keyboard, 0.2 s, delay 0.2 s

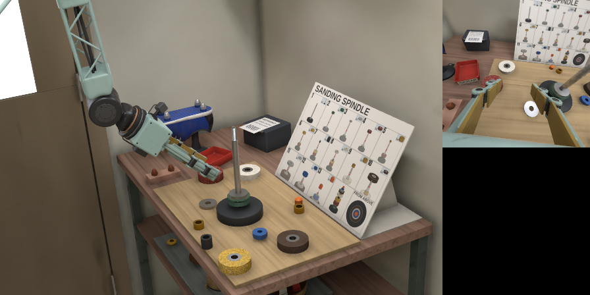R -105 756 1579, 68 68 27, 38 -1 -93, 88. Camera 858, -3 41 91, 100 8 0

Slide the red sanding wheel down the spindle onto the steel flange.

> a4 f3 w28 q1 z7
